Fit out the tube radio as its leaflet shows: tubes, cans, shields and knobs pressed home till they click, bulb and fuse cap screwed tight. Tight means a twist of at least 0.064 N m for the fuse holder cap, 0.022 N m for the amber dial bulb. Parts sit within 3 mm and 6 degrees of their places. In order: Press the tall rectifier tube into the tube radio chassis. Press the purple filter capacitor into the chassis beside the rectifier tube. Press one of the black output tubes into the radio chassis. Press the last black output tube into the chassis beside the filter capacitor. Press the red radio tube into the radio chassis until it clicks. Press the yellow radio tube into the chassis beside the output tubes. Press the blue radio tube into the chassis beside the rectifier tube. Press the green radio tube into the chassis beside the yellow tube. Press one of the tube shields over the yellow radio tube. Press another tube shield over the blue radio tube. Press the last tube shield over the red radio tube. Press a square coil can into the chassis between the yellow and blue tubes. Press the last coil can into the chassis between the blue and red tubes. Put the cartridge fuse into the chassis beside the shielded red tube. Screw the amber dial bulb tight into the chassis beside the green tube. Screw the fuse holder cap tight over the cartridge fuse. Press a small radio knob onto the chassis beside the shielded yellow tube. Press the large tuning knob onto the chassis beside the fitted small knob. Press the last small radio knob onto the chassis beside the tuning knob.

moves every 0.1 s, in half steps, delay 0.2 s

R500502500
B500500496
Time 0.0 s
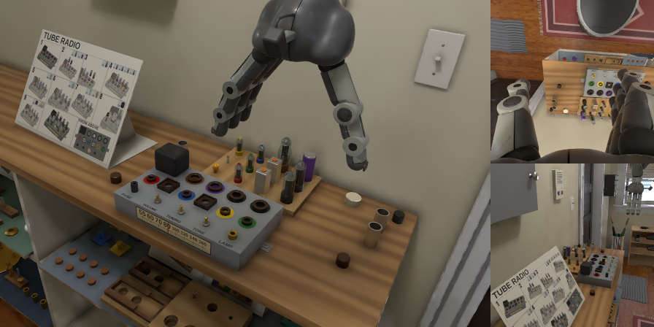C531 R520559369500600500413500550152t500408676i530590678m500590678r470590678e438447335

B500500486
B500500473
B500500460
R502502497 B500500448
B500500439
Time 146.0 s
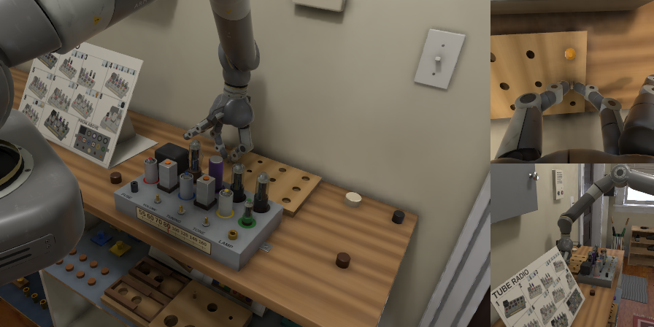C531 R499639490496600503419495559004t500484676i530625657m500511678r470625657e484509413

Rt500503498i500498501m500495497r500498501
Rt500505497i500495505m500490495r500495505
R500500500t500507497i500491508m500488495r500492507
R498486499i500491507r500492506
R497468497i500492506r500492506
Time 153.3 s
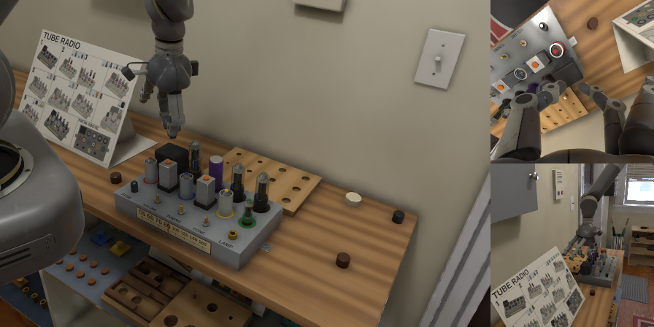C531 R467608470497600505463495593021t500477676i530625657m500521678r470624657e462469399

R573530536502534499500
R571544521502536499500
R562554508502536499500
R549564496501532498500
R535568491501526498500
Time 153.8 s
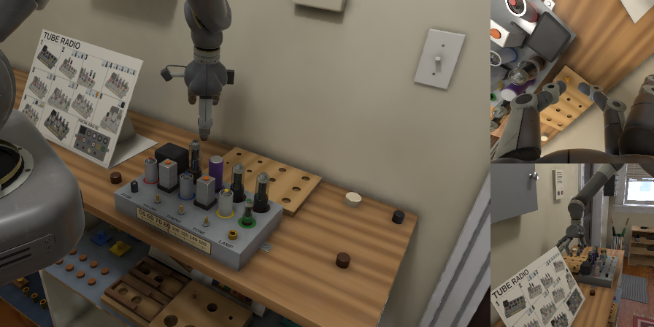C531 R486617478499600505497495600021t500477676i530625657m500521678r470624657e468481407

R519558492502516499500
R505542495502506499500
R501524496501502498500
hold
R500504500
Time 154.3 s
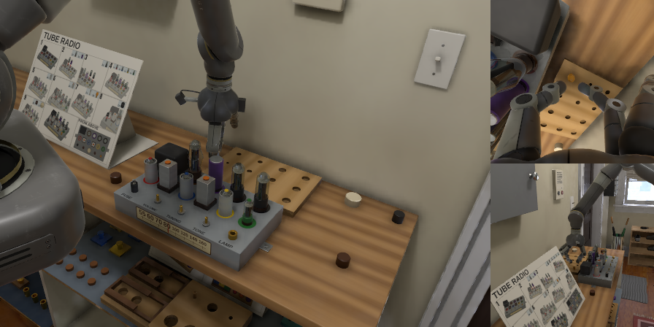C531 R491630477500600505511495599021t500477676i530625657m500521678r470624657e471488411

hold
hold
hold
R500512500t500497500m500503500
R500524500
R500532500
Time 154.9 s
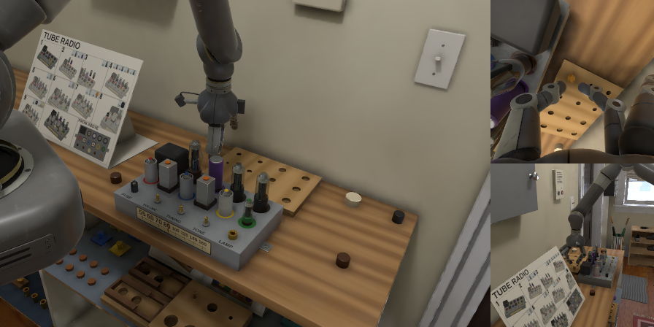C531 R491631477501600505510495599022t500477676i530625657m500521678r470624657e471489412

R501532502
R500532500
R500526500
R500516500
hold
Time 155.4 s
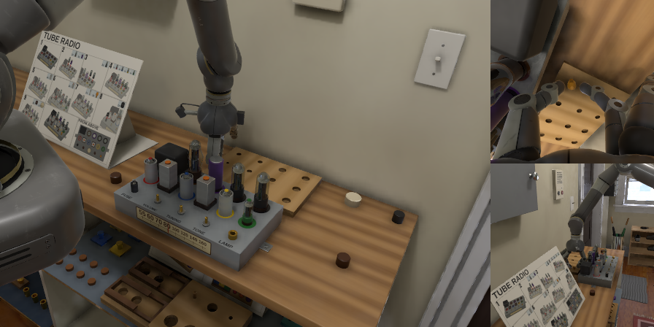C531 R492639477500600505511495599027t500474676i530625657m500524678r470624657e472495414

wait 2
Rt500504500m500495500
hold
Rt500504500m500495500
Rt500504500m500495500
Rt500504500m500495500
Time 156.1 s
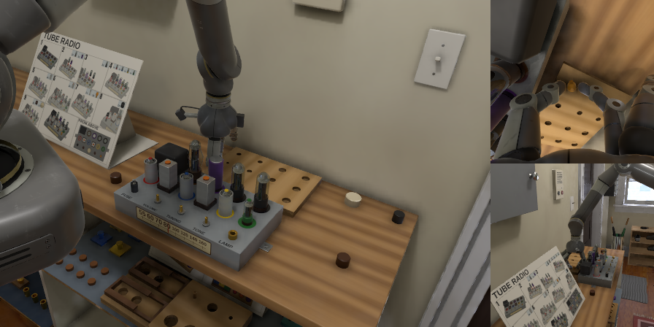C531 R492640477501600505511495599019t500477676i530625657m500520678r470624657e472495415

Rt500504500m500495500
Rt500499500m500499500
Rt500502499i500499501m500495498r500499501
Rt500505498i500496504m500491496r500496504
Rt500508497i500491507m500488495r500493506
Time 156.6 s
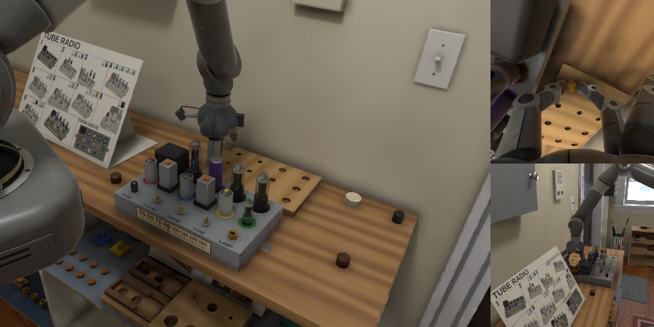C531 R492640477501600505510495599014t500479676i530625657m500516678r470624657e472495415

R500492500i500491508r500492506
R501476498i500492506r500492506
R507454496500504500500i500492506r500492506
R518432488500512500500i500492505r500492505
R523420477500522500500i500492505r500492505
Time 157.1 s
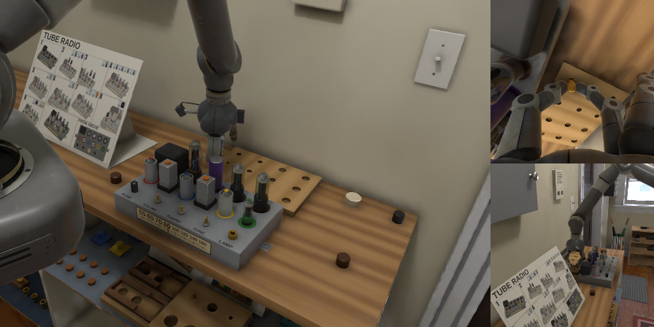C531 R492634477501600505512495599012t500480675i530613666m500515678r470614665e471491412

R524418463499530502500i500492505r500492505
R521424452499534502500i500492505r500492505
R519434443499536502500i500493504r500492505
R517444436499538502500r500491504
R516452432498538501500r500493504
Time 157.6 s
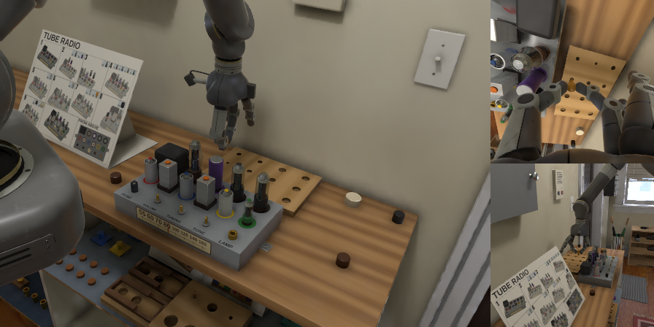C531 R499611464502600506542494590012t500480675i530601674m500515678r470601673e468473400

R515460427498536499500i500498501r500495502
R511468424498536499500
R512476421498536501500
R512484421499536502500
R515496419499536502500
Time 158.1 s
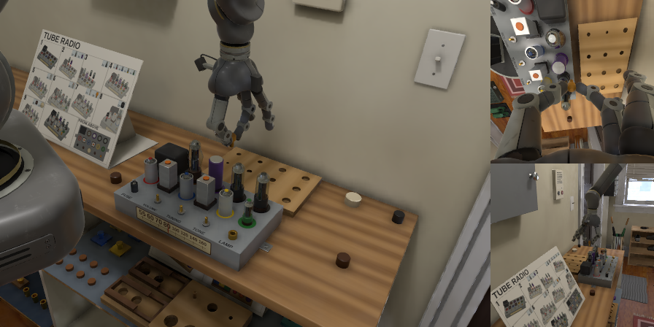C531 R502601445504600505569494573012t500480675i530599675m500515678r470595676e462461387

R513508417498536499500
R514518415498536499500
R514526413498536499500
R512538412498534499500
R506552415500530500500
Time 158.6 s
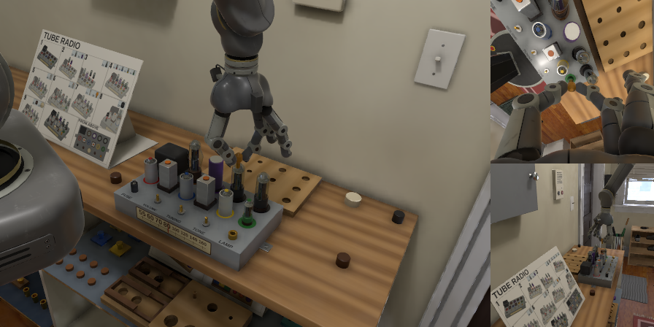C531 R506603422505600503590494544012t500480675i530599675m500515678r470595676e461456379

R496564429500520500500
R488574451498508499500
R486572474498500499500
R492556492
R497534497
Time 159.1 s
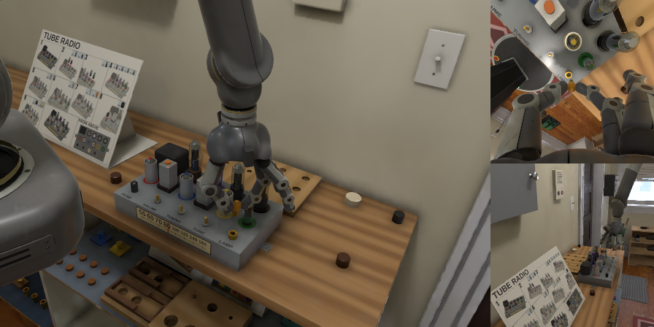C531 R505620405505600502595495530012t500480675i530598675m500515678r470595676e470462382

R498516499500498500500
hold
R500502500
hold
hold
R502508501
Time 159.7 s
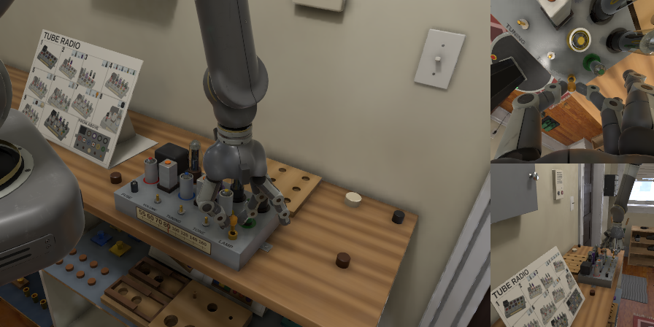C531 R504625405505600502595495531012t500480675i530598675m500515678r470595676e473465384

R502512501
R502512501
R502508501
R500508500
R500510500
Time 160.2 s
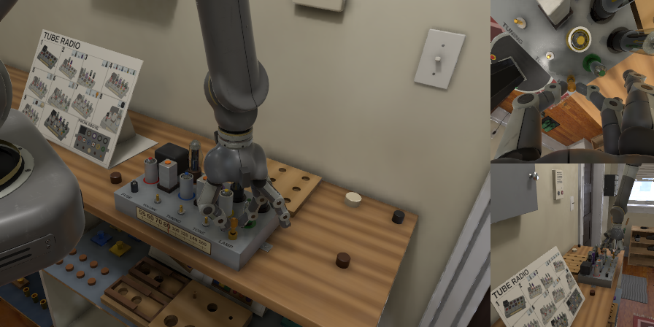C531 R505627405505600502595495531012t500480675i530598675m500515678r470595676e475466385

R500512500
R500512500
hold
hold
R500506500
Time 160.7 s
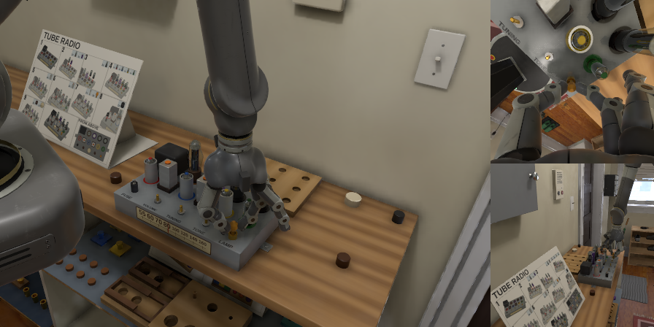C531 R505629405505600502595495531011t500480675i530598675m500515677r470595676e476467386

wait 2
R500504500500504500500
R500504500500512500500
R500504500500536500500
R500504500500562500500
R498504501500576500500
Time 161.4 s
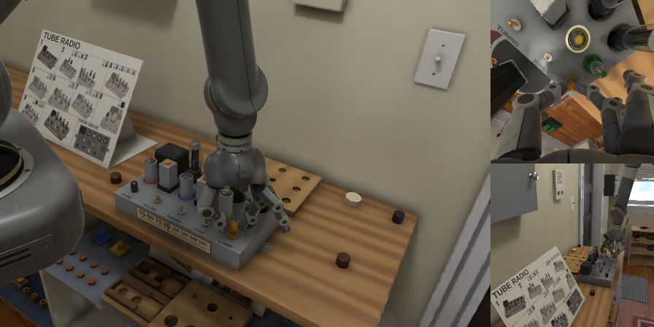C531 R505629405505600501598495518011t500480675i530598675m500515677r470595676e475467387

R498504501500582500500
R500504500498584499500
R499504502498582499500
R498504501500582500500
R499504502500584500500
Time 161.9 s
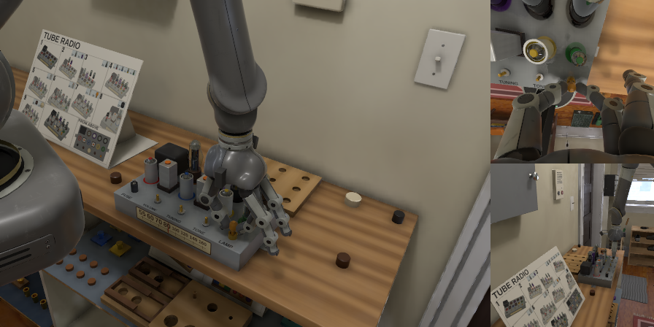C531 R504629405504600497583495445012t500480675i530598675m500515677r470595676e467469396

R499504502500584500500
R499504502499582498500
R499504502499582498500
R499504502500576500500
R499504502500546500500
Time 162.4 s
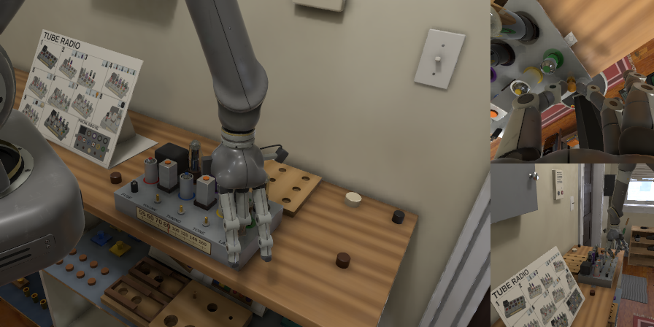C531 R504629405501600494518494402012t500481675i530598675m500515678r470595676e459473405

hold
R500504500
hold
Rt500505498i500499500m500492497
R500504500500502500500t500502499m500497499
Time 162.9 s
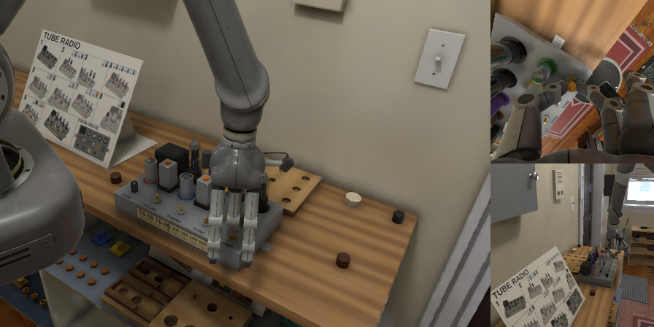C531 R504629405500600494497494400012t500481675i530598675m500516678r470595676e457475407

R500504500500500500500t500499500i500501500m500501500
R502502501500488500500t500498500i500501500m500502500
R502500501500470500500t500497500m500502500
R502500499500438500500
R501500498502410501500t500499500
R500502500502398501500i500504497m500502500r500505498
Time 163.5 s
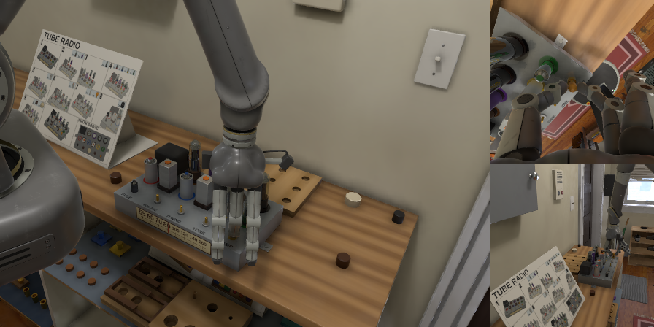C531 R504629405501600494514494401017t500479675i530599675m500519678r470595676e459473405

R500502500500396500500i500514492r500517491
R498502499500396500500t500499500i500516490m500502500r500520489
R500502500500398500500t500499501i500516489r500519488
R502502499499398502500m500501500r500515489
R501502498499398502500i500508494r500510492
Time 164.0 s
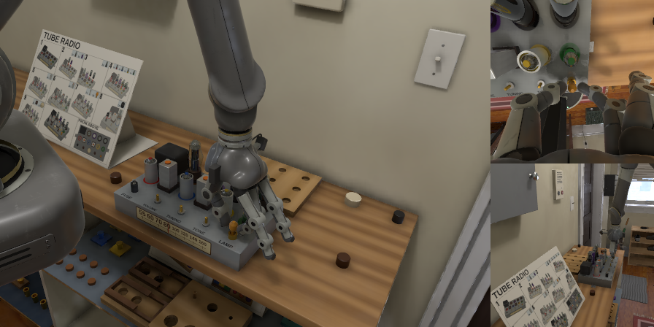C531 R504628406506600498590494458019t500478675i530613667m500520678r470611668e468468394

R499502498500398500500r500507494
R500502500502404501500i500506495
R500502500502442501500i500505496
R502502499500482500500i500505496
hold
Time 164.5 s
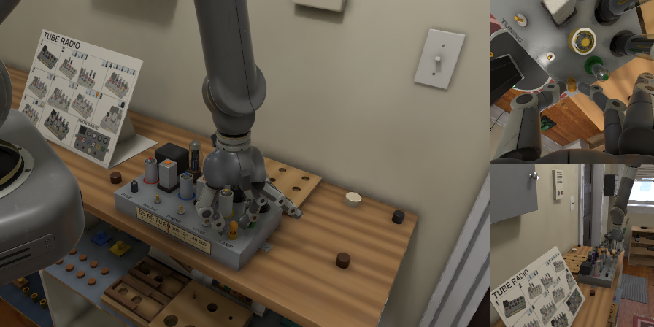C531 R505628405505600503586494550021t500477676i530618663m500521678r470624657e477467384

Ri500505496
Rt500504500i500504496m500496500
R500504500500498500500t500507498i500502498m500491497r500498502
R500502500500504500500t500503500i500502498m500497500r500500499
R500502500500548500500t500507497i500499501m500491496r500498502
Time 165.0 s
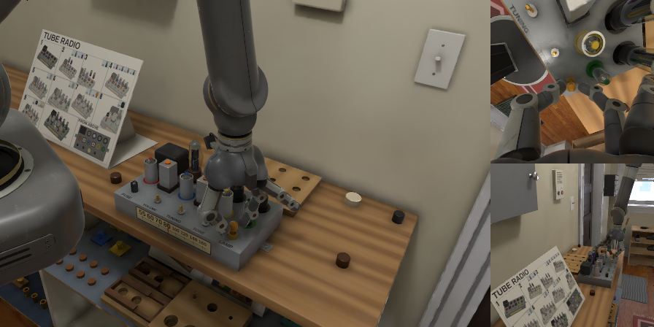C531 R505628405505600503586494551018t500478676i530623658m500520678r470624657e477467384

R500502500500592500500t500511496i500493506m500485494r500493506
R499502502500610500500m500486494
R499502502500610500500t500511496i500492506m500486495r500492506
R499502502500610500500i500492506r500492506
R499502502500610500500t500510496i500492506m500487495r500492506
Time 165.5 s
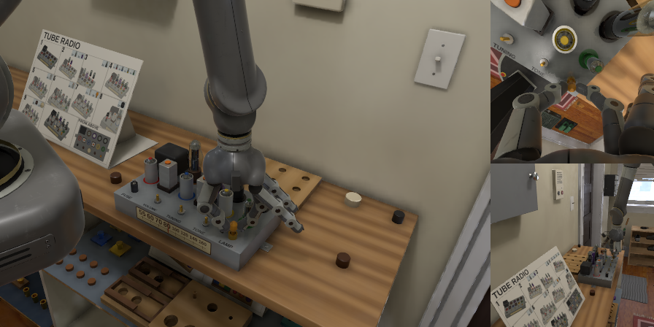C531 R504629405505600499599495485011t500481675i530618663m500515676r470618663e470468393

R501502502498608499500t500509497i500492505r500492505
R502502501498608499500i500492505m500489496r500492505
R502502501501608498500t500508497i500492505r500493504
R502502501501600498500i500492505m500490496r500492504
R502502501498560499500t500507497i500493504r500493504
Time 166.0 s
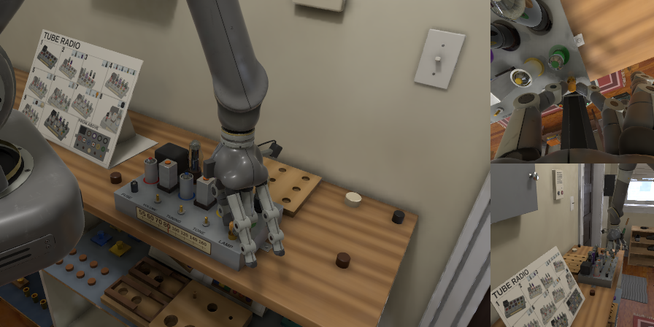C531 R504629405501600495525495403011t500481675i530606671m500516677r470606671e459473404

R502502501498518499500t500507498i500496502m500491497r500494503
Rt500506498r500495502
Ri500498500
R500502500500498500500t500505498m500492497
R500502500500500500500t500502499i500500501m500497499r500502500
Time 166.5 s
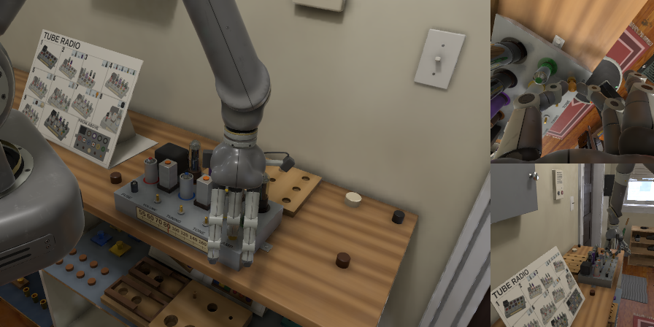C531 R504629405500600494497494400012t500481675i530599675m500516677r470596676e456475408

Rt500499500i500502500m500501500r500503499
R501502498500486500500t500498500m500502500
R501502498500468500500t500497500m500502500
R501504498500438500500t500498500
R501504498500408500500
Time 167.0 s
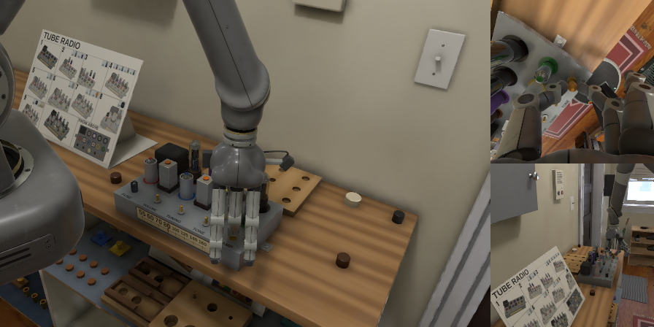C531 R504628405500600494507494400016t500479676i530599675m500519677r470599675e457474407

R500502500500396500500t500499500i500510494m500501500r500511494
R500502500500396500500t500498500i500513492r500516490
R500502500501398502500i500514491m500502500r500516490
R499502498501398502500i500512491r500514489
R501500498500398500500i500511492r500512491
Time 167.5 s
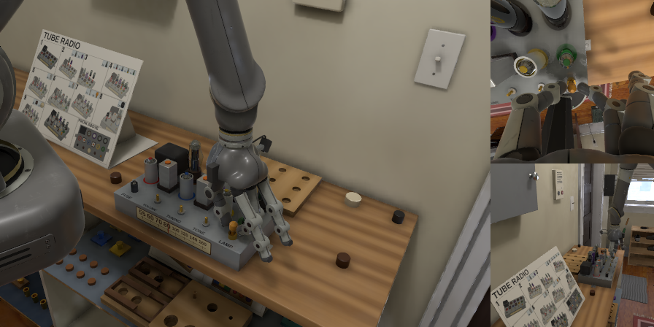C531 R504629406505600497586494449020t500477676i530611668m500520677r470612667e466470397

R500502500500398500500i500511491
R498502499500396500500r500505496
R501502498500404500500
R501502498501442502500
Rr500503498
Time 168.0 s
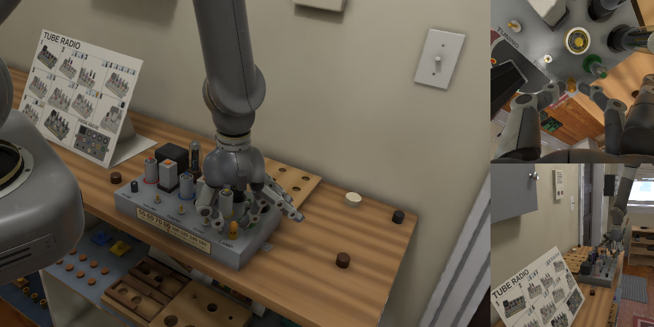C531 R505628405506600502590494543021t500477676i530624658m500521677r470623659e475467386

R499502502500500500500
Rr500502498
Rr500501499
Rt500504500m500497500
R501504498500498500500
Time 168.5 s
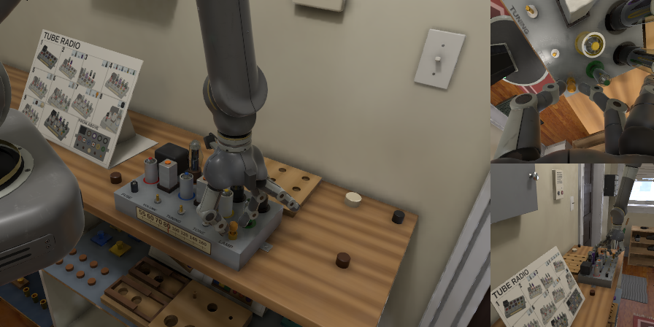C531 R504628406505600503586494550021t500477676i530624657m500521677r470625657e476467385

R500502500500504500500
R500502500500546500500t500502499i500499500m500496499r500499501
R502502501500592500500t500508496i500497503m500487495r500494505
R499504502500610500500t500515494i500493506m500479491r500493506
R499502502500610500500i500492506r500492506
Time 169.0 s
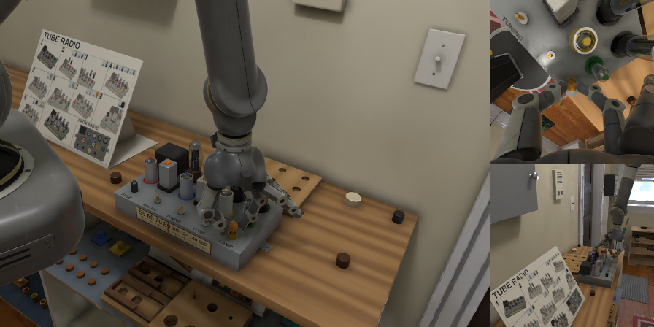C531 R505629405505600501598495517013t500480675i530623658m500516677r470623658e473468388

R499502502500610500500t500514495i500491507m500480492r500492506
R501502502500608500500i500492506r500492506e455506538
R502502501498608499500m500481492r500492505
R502502501499608498500t500512495i500499501m500482492r500492505
R502502501499608498500t500511496m500484494r500492505e458512535
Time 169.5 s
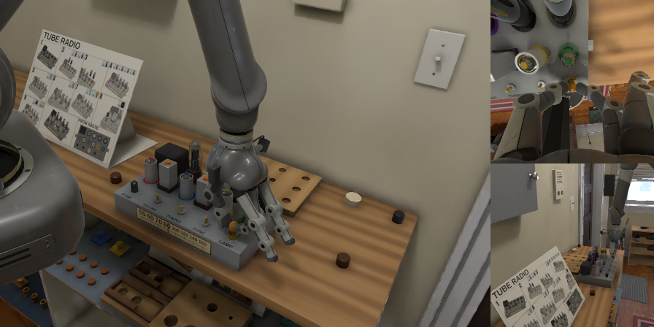C531 R504629405503600496562495422011t500481675i530608670m500515676r470611667e463471400

R502502501500600500500t500510496m500486494r500492505
R502502501500562500500m500486495r500492505
Rt500509497i500499500m500487495r500492504
Rm500487495
R500502500500498500500t500508497i500499501m500488495
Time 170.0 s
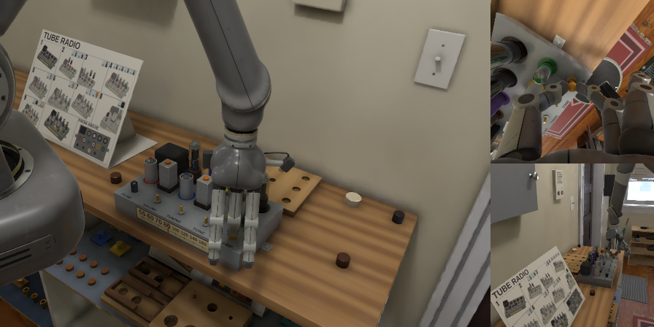C531 R504629405500600495497495400011t500482675i530608670m500516677r470600674e457475407

Rt500506498i500498501m500491497r500498501
R500502500500500500500t500502499i500499501m500497499r500501500
Rt500499500i500499500m500501500r500502499
R501502498500488500500t500498500i500501499m500502500r500502499
R501502498500468500500t500498500
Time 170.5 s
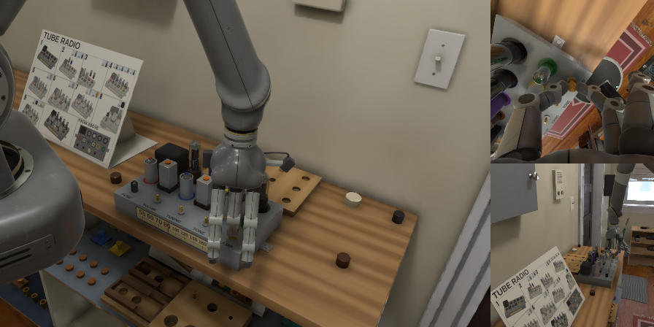C531 R504629406500600495497495400014t500481675i530606671m500518677r470598675e457475407

R501504498500436500500
R501504498500410500500i500501500
R500502500500398500500
R500502500500396500500
R500502500500396500500
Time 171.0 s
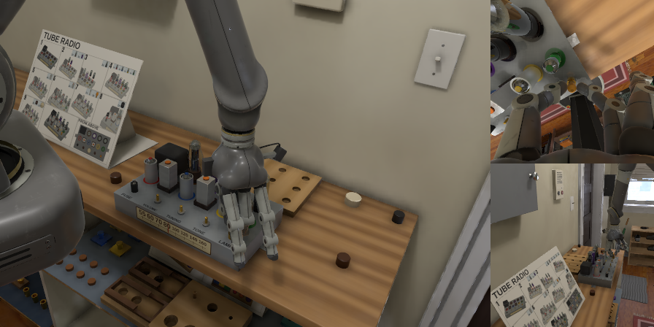C531 R505629405503600495558494419016t500479675i530608670m500518677r470598675e462471401

R499502498499398502500t500499500i500502498m500501500r500505498
R501502498501398502500i500503498
R500502500502396501500r500504498
R500502500500396500500i500508495m500501500r500510494
R500502500500406500500i500506495r500510493
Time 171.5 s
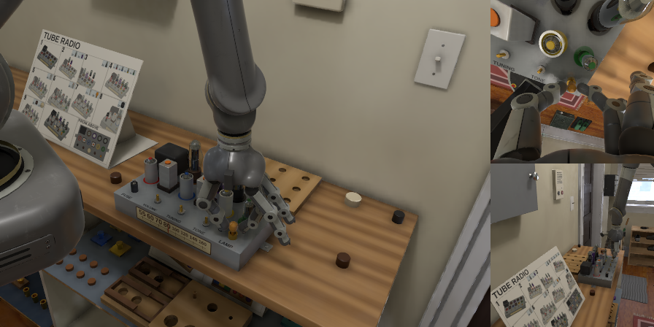C531 R505629406506600500600494507018t500478675i530611668m500519677r470603673e472468390

R500502500500444500500t500499500r500513491
R501502498499482502500i500505496m500501500r500510492
hold
R500502500r500506495
Rt500503501i500510491m500498501r500507494
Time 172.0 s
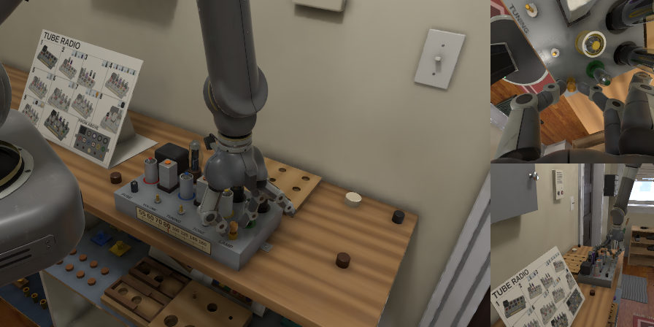C531 R504629406505600502586495551020t500477675i530614666m500520677r470618662e477467385

R500502500500498500500t500503499m500496499r500505496
R500502500500504500500t500512496i500505496m500482493r500498502
R500502500500546500500t500503499i500506494m500496499r500501499
R500502500500592500500t500511496i500503498m500486495r500496504
R500502500501610498500t500516493i500497502m500478490r500492506
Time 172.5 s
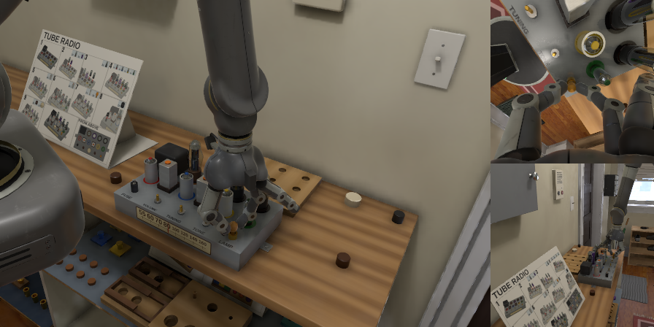C531 R504629405505600502593495538012t500480675i530620662m500515676r470621659e475468386

R500502500501612498500t500516494i500493505m500478490r500492506
R500502500500610500500t500515494i500492506m500480491r500492506
R500502500500608500500t500513495i500492506m500482492r500492505
R500502500498608499500t500512496i500492505m500483493r500492505
R500502500498608499500t500511496i500492505m500484494r500492505
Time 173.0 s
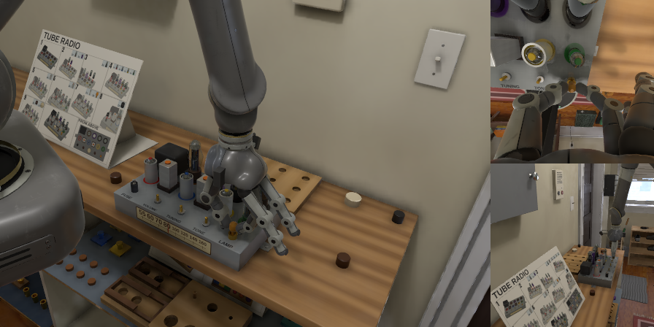C531 R505629405504600496570495429010t500481675i530611668m500515676r470611667e465470397

R500502500500606500500i500493504m500485494r500492505
R500502500501600498500t500510496i500492504m500486494r500492505
R500502500501560498500t500509497m500487495r500492504
R500502500500518500500t500508497i500494503m500488495r500493503
Ri500494503m500489496r500495502
